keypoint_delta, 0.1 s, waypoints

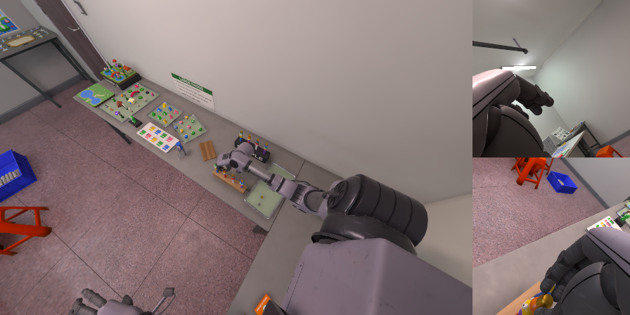R -68 821 394, 0 100 0, -99 0 17, 15, tips 15 32 124, 22 63 125, 5 61 125, -11 40 66, -27 38 59. L -378 599 -125, -77 61 19, 58 79 -19, 96, tips 15 12 123, 26 -105 124, 5 -106 125, -16 -106 122, -40 -102 103. Base. Camera 983, 0 87 50, 100 0 0

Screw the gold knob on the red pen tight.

R500501500484500502515500498t500504500i500495500m500493500r500500500l500500500 L499499500503501500501502500 B500500500
